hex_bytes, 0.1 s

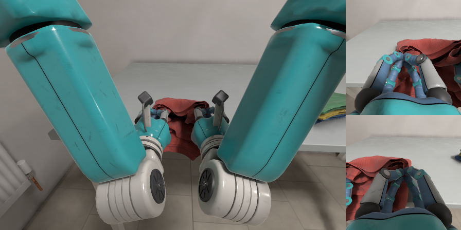R 83 208 335, 3 7 100, 72 69 -7, 2, tips 0 -6 122, 8 0 124, 0 9 122, -8 0 122. L -42 212 335, 5 8 100, 72 -70 2, 1, tips 0 7 123, 8 0 124, 0 -7 124, -9 0 122. Base. Head 0 32. Camera 275, 0 53 85, 100 0 0

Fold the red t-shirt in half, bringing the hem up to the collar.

800800800800800800FFF80076887E8A68008C080089A8A67738008A6800800800800800800FFF80088D8738998008B380075A8B376680089A800800800800800
